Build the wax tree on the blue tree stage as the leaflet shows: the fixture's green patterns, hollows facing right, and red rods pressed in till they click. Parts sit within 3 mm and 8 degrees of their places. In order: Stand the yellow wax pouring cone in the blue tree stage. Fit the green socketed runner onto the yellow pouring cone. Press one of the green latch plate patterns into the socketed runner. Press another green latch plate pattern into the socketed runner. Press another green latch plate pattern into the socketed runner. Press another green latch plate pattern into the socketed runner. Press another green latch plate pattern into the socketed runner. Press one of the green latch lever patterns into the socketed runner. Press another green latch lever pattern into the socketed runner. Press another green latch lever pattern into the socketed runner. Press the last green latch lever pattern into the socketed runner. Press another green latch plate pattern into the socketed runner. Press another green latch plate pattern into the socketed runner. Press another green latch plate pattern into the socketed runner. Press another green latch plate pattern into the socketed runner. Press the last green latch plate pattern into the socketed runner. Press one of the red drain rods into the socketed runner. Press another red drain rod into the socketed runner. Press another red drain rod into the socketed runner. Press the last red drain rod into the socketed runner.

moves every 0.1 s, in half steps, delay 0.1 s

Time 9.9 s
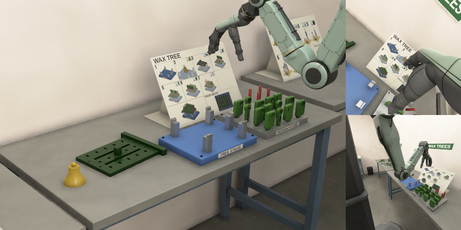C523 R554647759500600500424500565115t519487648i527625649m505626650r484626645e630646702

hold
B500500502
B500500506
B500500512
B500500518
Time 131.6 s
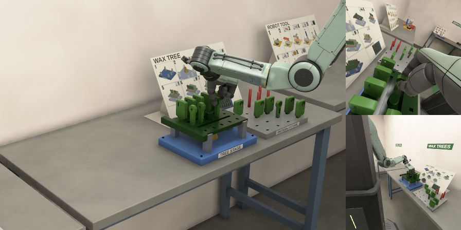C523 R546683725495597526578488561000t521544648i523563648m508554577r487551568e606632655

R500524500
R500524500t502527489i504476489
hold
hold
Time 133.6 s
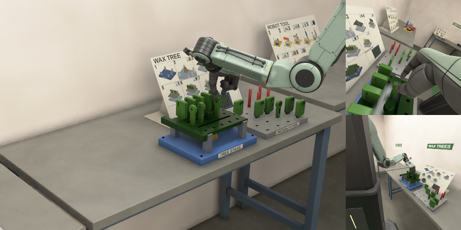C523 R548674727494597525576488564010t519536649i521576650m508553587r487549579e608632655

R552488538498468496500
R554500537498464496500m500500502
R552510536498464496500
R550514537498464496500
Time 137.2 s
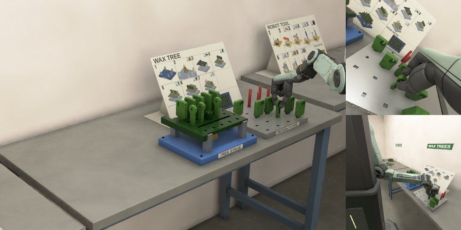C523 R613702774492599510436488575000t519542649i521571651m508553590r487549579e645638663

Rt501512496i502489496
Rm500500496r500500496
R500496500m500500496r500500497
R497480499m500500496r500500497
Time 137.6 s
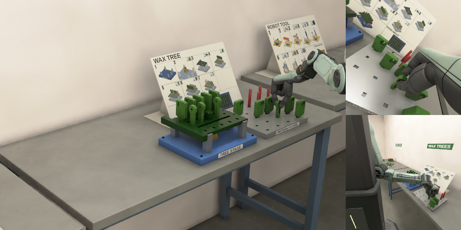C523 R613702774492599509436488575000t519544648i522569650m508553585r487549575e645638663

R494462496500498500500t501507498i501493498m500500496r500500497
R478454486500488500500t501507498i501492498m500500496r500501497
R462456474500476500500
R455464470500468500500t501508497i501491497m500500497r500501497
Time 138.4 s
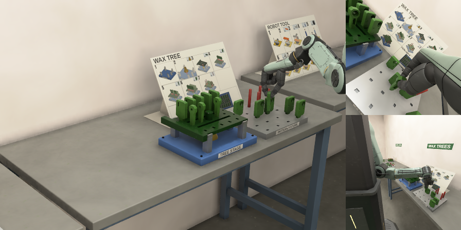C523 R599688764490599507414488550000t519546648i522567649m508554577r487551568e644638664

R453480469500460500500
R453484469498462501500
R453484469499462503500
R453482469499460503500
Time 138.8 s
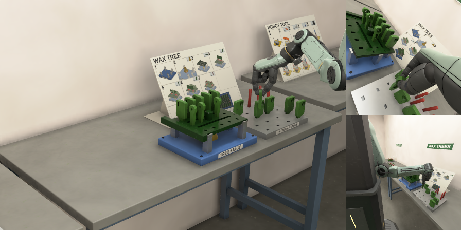C523 R589684757488599503403488523000t519546648i522567649m508554576r487551567e641637668

R453484469498462501500
R451484470498462501500
R453484469498462501500
R454482471500462500500
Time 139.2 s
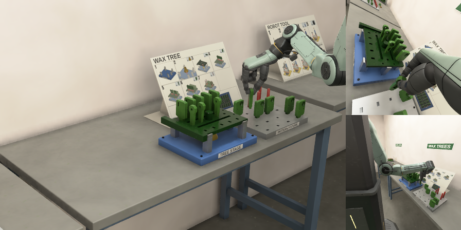C523 R577680749488599499401488490000t519546648i522567649m508554576r487551567e636634675

R453484469500462500500
R453484469498462501500
R453484469498462501500
R453486469498464501500
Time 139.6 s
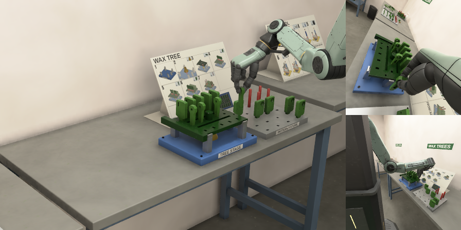C523 R568677743488599496407488465000t519546648i522567649m508554576r487551567e632631680

R450488468498464501500
R447490467500468500500
R449496466500476500500
R464510475498488501500
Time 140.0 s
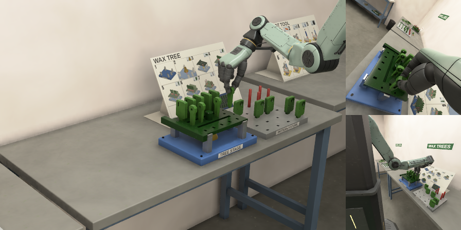C523 R556675736490599494419488442000t519546648i522567649m508554576r487551567e624627685

R483522486
R494516496
hold
hold
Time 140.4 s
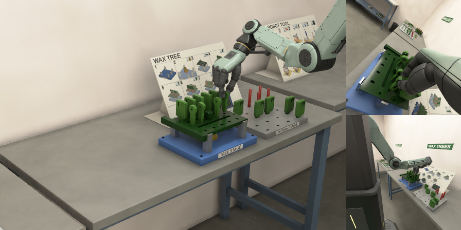C523 R553678733490599492421487440000t519546648i522567649m508554576r487551567e621626685

hold
R502504499501502502500
R504508500500504504500
R503512501
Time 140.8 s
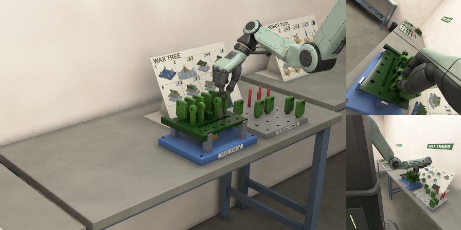C523 R553679733489599493421486441000t519546648i522567649m508554576r487551567e621627684

R502514499
R500510500
hold
hold
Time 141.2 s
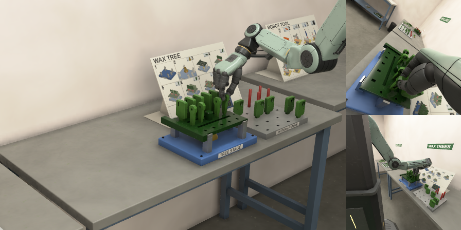C523 R553681733487599492420485441000t519546648i522567649m508554576r487551567e622627684

hold
R502504499t502516495i503484494m500499501r500500501
R500508500t503525490i505474488
R500510500t503526489i505473487
R500512500m500501500
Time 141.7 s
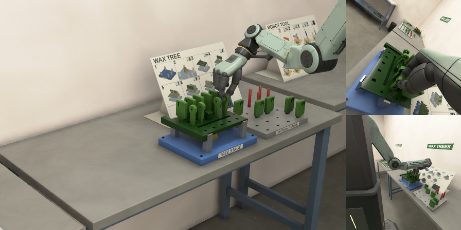C523 R553682733487599492420485442000t519548647i522567649m508553577r487551568e622627684

R502518499m500501499r500501499
R502522499t504522491
R502522499
R502522499t504523490
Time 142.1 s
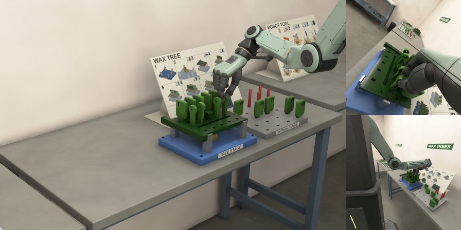C523 R553682733487599492420485442000t519550646i523567649m508554576r487552568e622627684

hold
hold
R502514499t502512496i502486495
R502508499t500499500i500499500
R502504499i500501500
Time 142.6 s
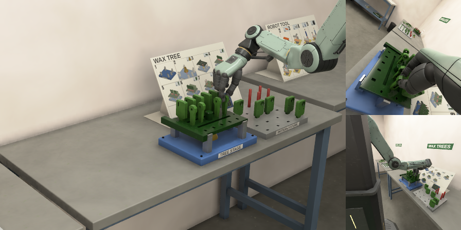C523 R553682733486599492420485442000t519550646i523567650m508554576r487552567e622627684

R502500499t500499500
Rt500499500i500500499
R501500502t500499500i500500499
Rt500495500i499504500m500500501r500500501
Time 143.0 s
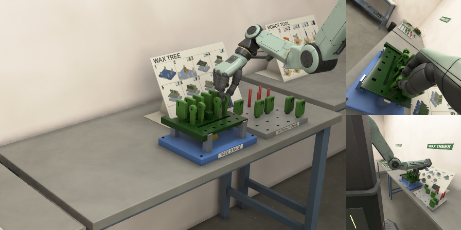C523 R553682733487599492420485442000t519547647i523569650m508554576r487552567e622627684

R503496501t500489501i498508500m500501504r500498505
R503490501t501487502i498509501m500498508r500499506
R501484502t501492502i499504501m500498509r500499506
R502470504500502500500t500497501m500499507r500499506
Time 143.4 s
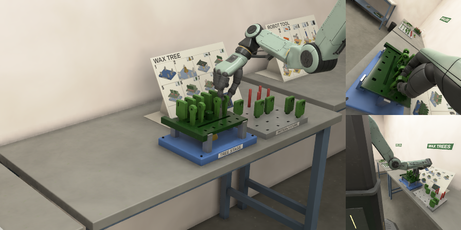C523 R554681734487599492420485441009t519538648i521577650m508554580r487551572e622627684

R504460509500506500500m500501504r500498505
R510468522499516498500m500500503r500498504
R516484535499528498500
R517496536501534497500m500500502
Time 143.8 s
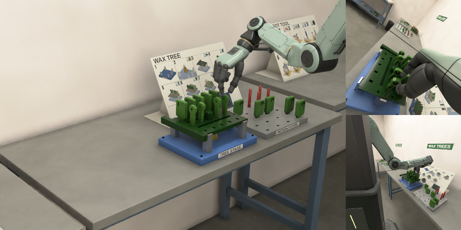C523 R555674736488599493417486447011t519535649i521578651m508553588r487549578e623627684

R518502534501536497500
R515506533502536499500
R514508531502536499500
R515510533501536497500
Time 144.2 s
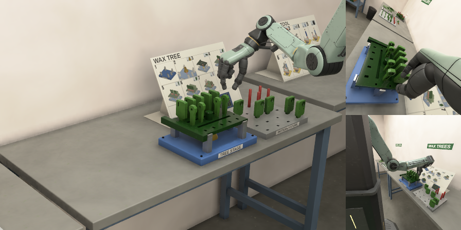C523 R558674744488599497405487471011t519535649i521577651m508553589r487548579e627629682

R515510533501536497500
R515512533501536497500
R514512531501536497500
R514512531501536497500
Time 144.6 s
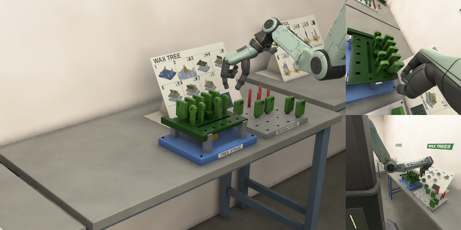C523 R562676752489599500401489499011t519535649i521577651m508553589r487548579e630632679

R514514531501536497500
R512516532502536499500
R511518530502536499500
R512520527501534497500
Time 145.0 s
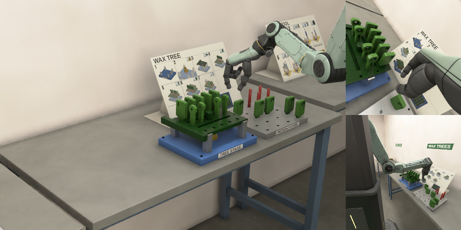C523 R565679759491600502404491527011t519535649i521577651m508553589r487548579e632633675

R512520527501536497500
R510524526501536497500
R508526523499536498500
R509530520499536498500
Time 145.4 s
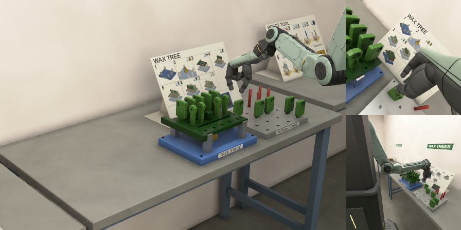C523 R568685767494600504417493555011t519535649i521577651m508553589r487548579e632634672

R508534518501534497500
R506544513501528497500
R504550509499522498500
R502548505499514498500
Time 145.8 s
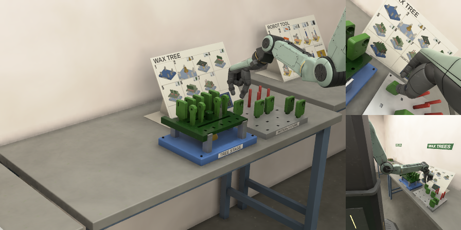C523 R570692770496600504431494572011t519535649i521577651m508553589r487548579e632635671

R501540502
R499524498
hold
hold
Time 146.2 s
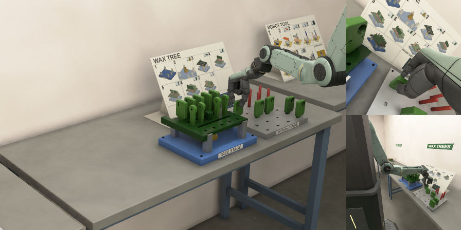C523 R570700771497600503435495576011t519535649i521577651m508553589r487548579e631635672

hold
R502500499t500502500i500497500
Rt500505500i500494500
R503498501i500493500
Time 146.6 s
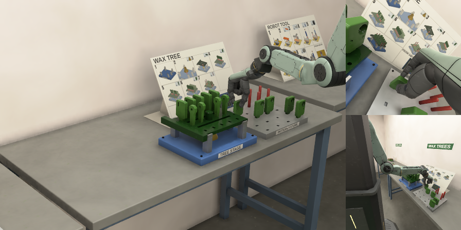C523 R570700771497600504435495576011t519535649i521577651m508553589r487548579e631635671

Rt500505500i501493500
Rt500505500i501493500
Rt501502499i501496499
Rt501505498i501493497m500499498r500500499
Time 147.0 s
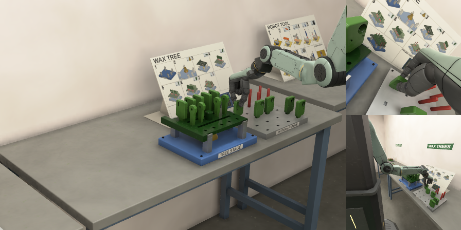C523 R570700771497600504435495576003t519539649i521570651m508553589r487548579e631635671

Rt501510497i501490496m500499496r500500496
Rt501511497
R499496498t501512497i502490497m500500496r500500496
R499478498t501511497m500500496r500500497
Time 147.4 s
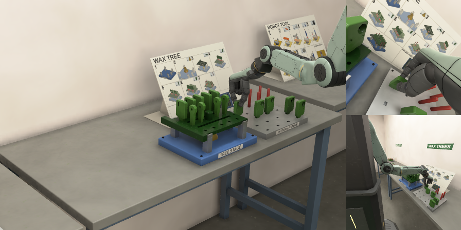C523 R570700771497600504435495576002t519540649i522569650m508552586r487548576e631635671

R500456500500498500500m500500496r500500497
R499430498500490500500m500500496r500501497
R497412493500482500500
R495408489500472500500m500500496r500501497
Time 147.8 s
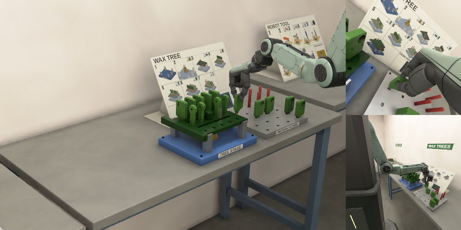C523 R570688770496600504431495572001t519540648i522569651m508552580r487549572e632635671

R493410484500466500500
R488414475498464501500t502510497m500501497r500501497
R483422464497462499500
R478430453497462499500
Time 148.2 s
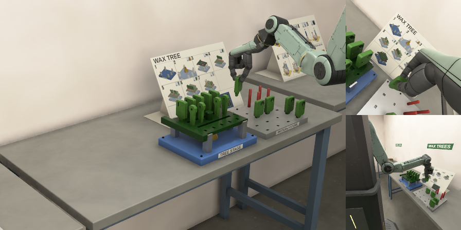C523 R568671766495600504417494556002t519540648i522569651m508553577r487550569e631634674

R472440443497462499500m500501499r500502499
R467458432497462499500
R463472424498462501500
R462486421498462501500
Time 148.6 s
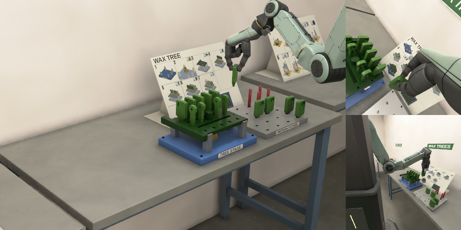C523 R562658754495600503405495530002t519540648i522569651m508554576r487552567e629633675

R461494419497462499500
R460498417497462499500
R460500417497464499500
R460500417498464501500
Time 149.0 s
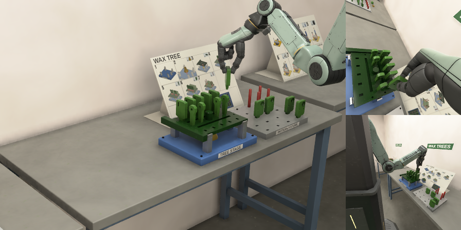C523 R554656736495600501400495502002t519540648i522569651m508554576r487552567e627634672

R461498419498462501500
R463500418498462501500
R461504419498462501500
R461510419497462499500
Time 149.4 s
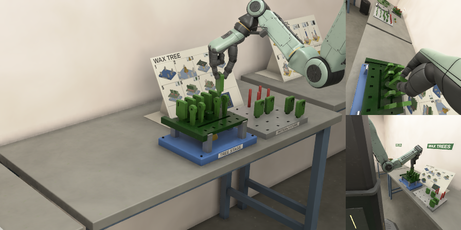C523 R545656718495600500404495474002t519540648i522569651m508554576r487552567e624634668

R462518421497464499500
R464532426498464501500
R467548434498466501500
R478560451498474501500
